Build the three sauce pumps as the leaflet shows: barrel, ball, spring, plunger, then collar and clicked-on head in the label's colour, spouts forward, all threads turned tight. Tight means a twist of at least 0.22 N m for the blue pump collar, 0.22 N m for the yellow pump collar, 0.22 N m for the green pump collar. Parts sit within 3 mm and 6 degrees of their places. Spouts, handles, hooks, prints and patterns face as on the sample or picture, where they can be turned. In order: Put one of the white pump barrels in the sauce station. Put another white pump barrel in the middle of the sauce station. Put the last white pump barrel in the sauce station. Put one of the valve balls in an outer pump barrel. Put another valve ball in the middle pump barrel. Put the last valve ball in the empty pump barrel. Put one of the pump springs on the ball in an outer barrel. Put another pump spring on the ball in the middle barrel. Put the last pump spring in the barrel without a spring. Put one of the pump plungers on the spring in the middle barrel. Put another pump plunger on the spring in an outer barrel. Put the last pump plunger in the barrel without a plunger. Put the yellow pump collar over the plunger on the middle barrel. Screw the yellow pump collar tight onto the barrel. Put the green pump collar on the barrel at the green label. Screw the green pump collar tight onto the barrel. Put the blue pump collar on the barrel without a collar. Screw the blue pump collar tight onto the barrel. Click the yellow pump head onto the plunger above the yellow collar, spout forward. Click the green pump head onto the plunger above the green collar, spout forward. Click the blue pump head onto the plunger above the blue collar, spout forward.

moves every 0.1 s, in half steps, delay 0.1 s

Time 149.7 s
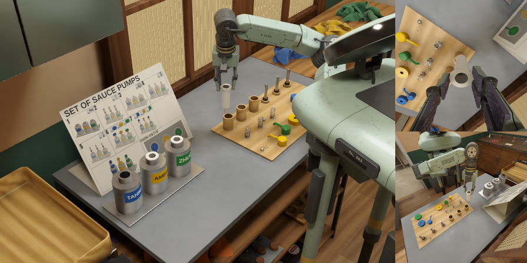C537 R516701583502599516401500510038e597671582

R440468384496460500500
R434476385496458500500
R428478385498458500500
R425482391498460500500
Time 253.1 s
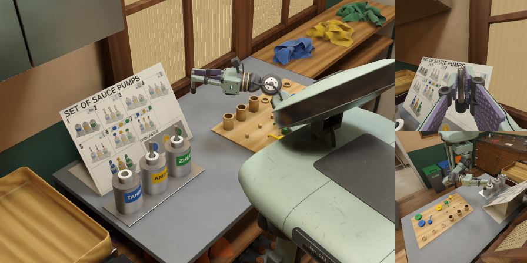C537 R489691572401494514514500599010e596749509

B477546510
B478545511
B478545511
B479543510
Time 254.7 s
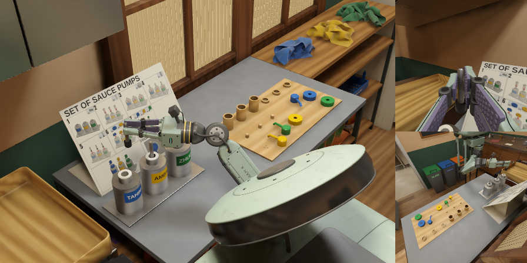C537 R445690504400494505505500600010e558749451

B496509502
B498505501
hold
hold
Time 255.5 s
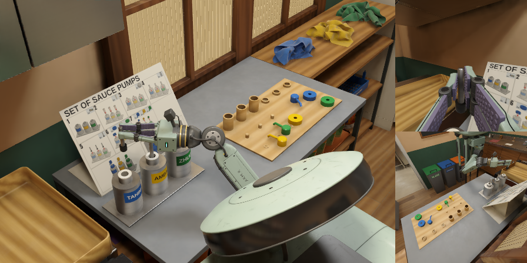C537 R444692501400495505505500600010e556750448

R497562484
R495572482
R497562484
R499544490
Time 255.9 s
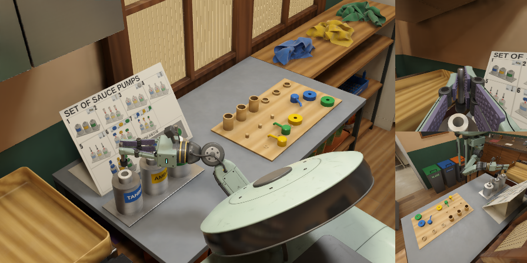C537 R443705498400494505505500600010e556761442

R498522494
hold
hold
hold
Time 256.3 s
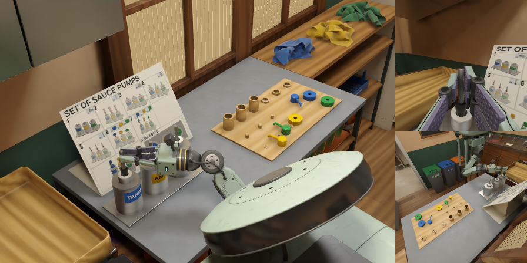C537 R443708497400494505505500600010e556763441

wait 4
R500502502
R500506502
R500510500
R500510500
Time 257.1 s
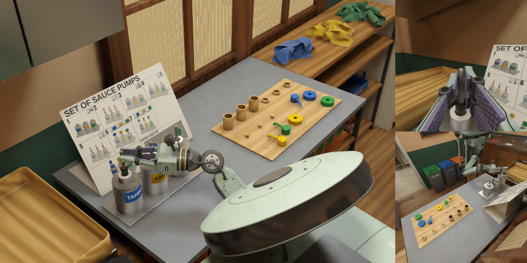C537 R443709497400494505505500600010e556763441

R500510500
R500510500
R500512500
R500514500
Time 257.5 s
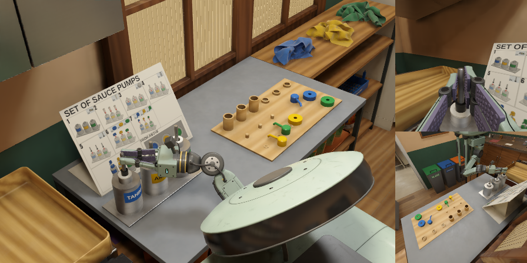C537 R443711497400494505505500600010e556765440

R500514500
R500514500
R500514500500500498500
R500516500
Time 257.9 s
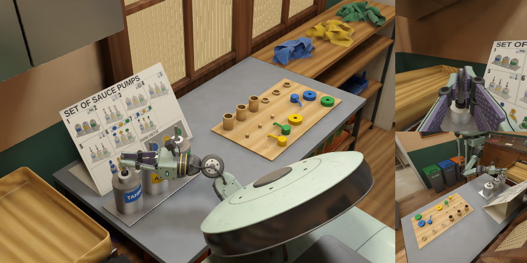C537 R443713497400494505505500600010e555767439

R500516500
R500514502
R500514502
R500514500
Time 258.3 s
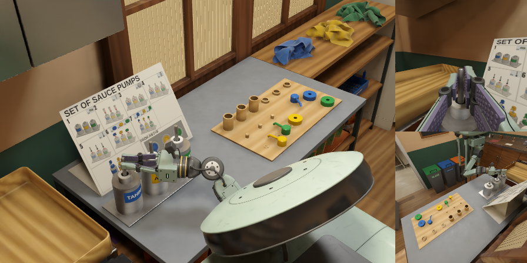C537 R443715497400494505505500600010e555768438

R500512500
R500508500
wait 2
R500506502
R500508502
hold
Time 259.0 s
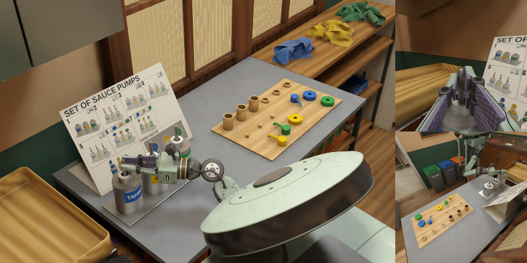C537 R443716497400494505505500600010e555769437

hold
R500502502500500500500
hold
hold
hold
R500500500500500500500
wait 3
R500500500500500500514
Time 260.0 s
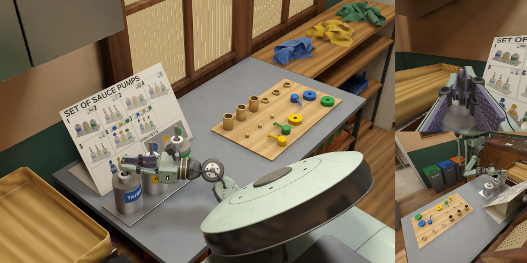C537 R443716497400493505505500600010e555769437

hold
hold
hold
hold
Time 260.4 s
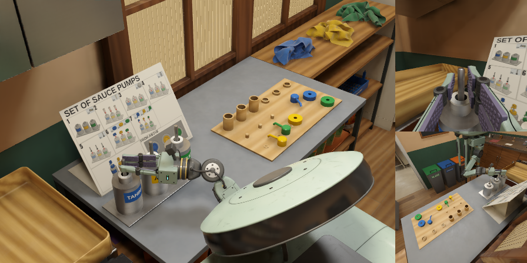C537 R443716497400493505505500600024e555769437

hold
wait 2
R508490495500500476540
R521482489499500454540
R537478482498500442540
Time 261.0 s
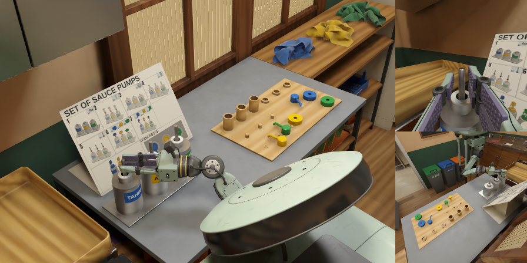C537 R445714496401509505505499600024e561758441

R544488479496500438540
R548496477496502438540
R550500473498500438540
R552504473496500440540
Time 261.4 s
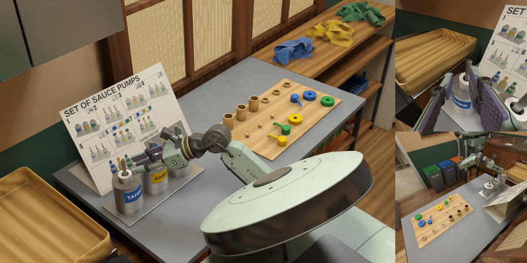C537 R455713491414551505505499600035e571729445

R552508475496498440535
R554508474498488438500
R552508471500476438500
R552508471504464436500
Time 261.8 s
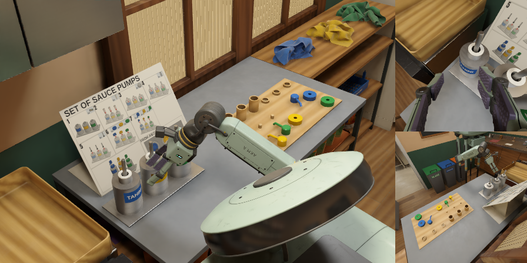C537 R466714486444583499497499600069e569705446

R552510473508458438500
R552512475512456441500
R552512477514456443500
R548512477513458453500e485432483
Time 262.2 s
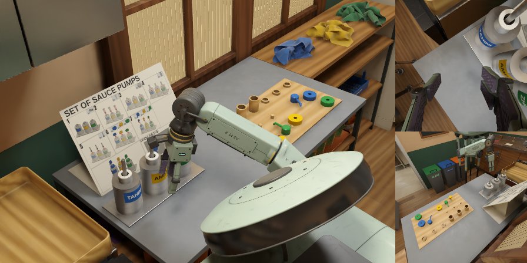C537 R477716480485599496468499595070e562691447

R542510479512462469500e502444474
R525506488507476484500
hold
hold
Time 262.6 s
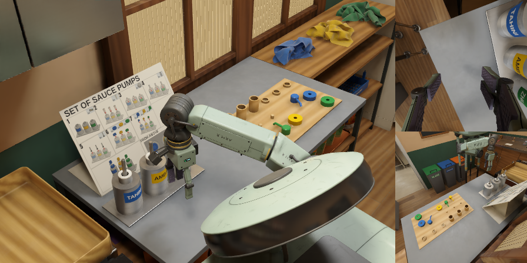C537 R483718478500600500451500587070e562683444

R500500500
hold
R500500500 B501498500
B502495499
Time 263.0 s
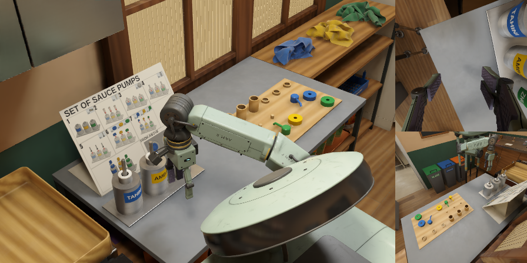C537 R483718478500600500451500587070e562683444

B504491498
B506488497
B507484497
B509481496
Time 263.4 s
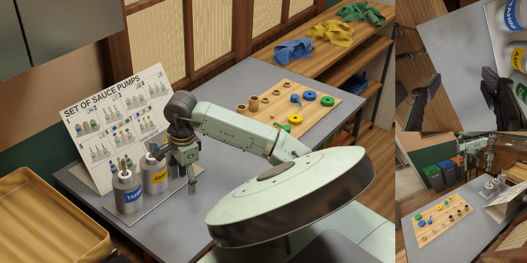C537 R486718483500600500452500587070e565683449

B510478495
B512475494
B513472494
B514469494
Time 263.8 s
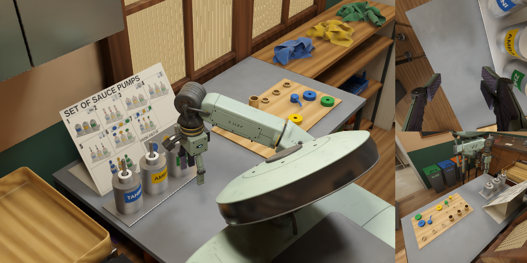C537 R493718495500600500453500588070e572683459

B515467493
B516464492
B517462492
B518460492
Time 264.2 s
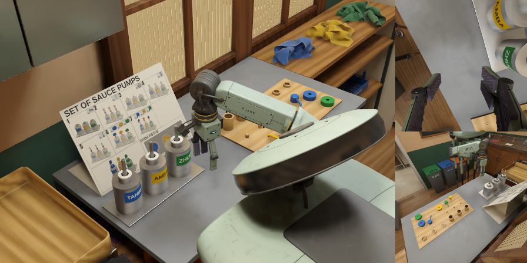C537 R503718511500600500455500589070e581683474

B519458491
B520456490
B521455490
B521455490
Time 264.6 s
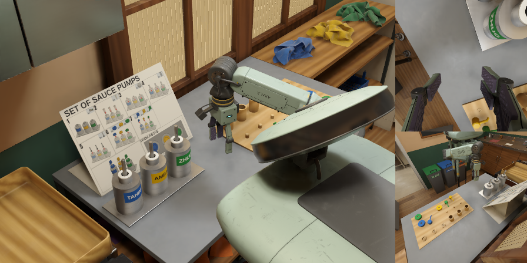C537 R516718531500600500457500590070e593683491

B521454490
B521453490
B521452490
B522453490
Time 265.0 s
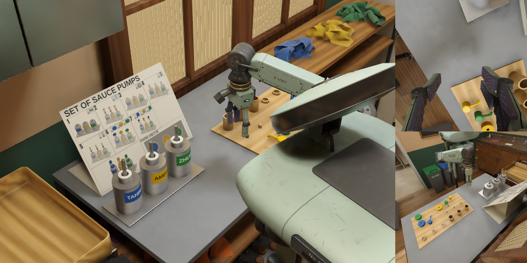C537 R531718551500600500460500592070e606683510

B521454490
B520456491
B520455491
B520457491
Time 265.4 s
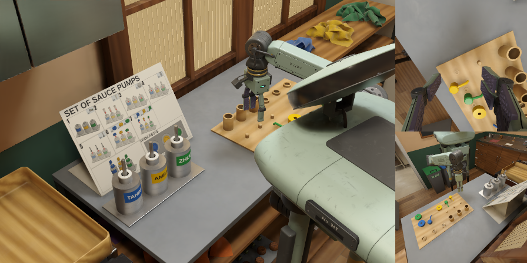C537 R545718571500600500463500593070e619683527

B519458491
B518461492
B517463492
B517464492
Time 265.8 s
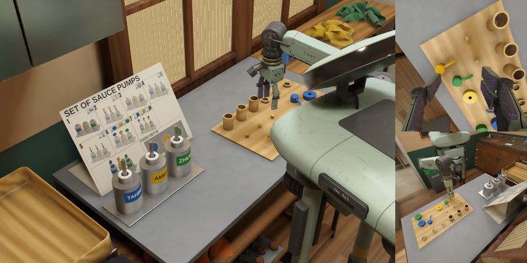C537 R558718588500600500465500594070e632683542

B515467493
B513470494
B512473494
B511477495
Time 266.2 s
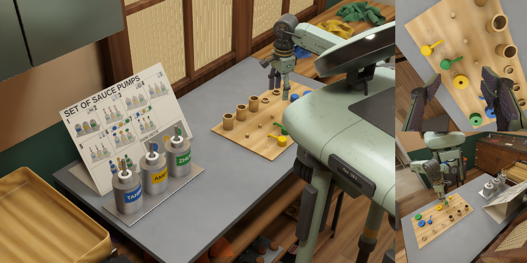C537 R569718601500600500467500594070e642683554

B510479495
B508483496
B506486497
B505489498
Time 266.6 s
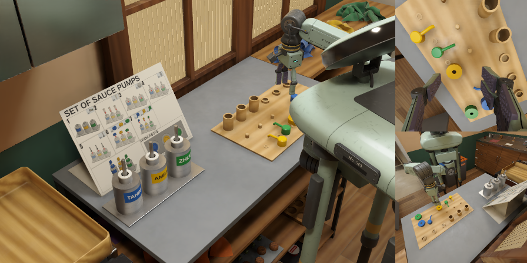C537 R576718608500600500468500595070e647683561

B503493499
B502496499
hold
hold
